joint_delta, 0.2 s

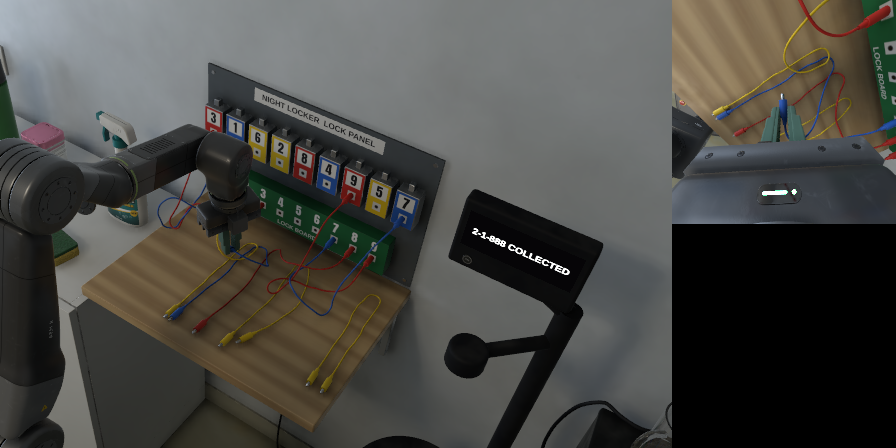R joints 21 25 77 1 72 -63, 506 -235 966, 10 -3 -99, 66 -74 9, 10. Torso joints 320. Base. Camera -433 -445 1858, 76 1 -65, 12 -99 12

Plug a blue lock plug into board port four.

R498505507493407746490 B500500500
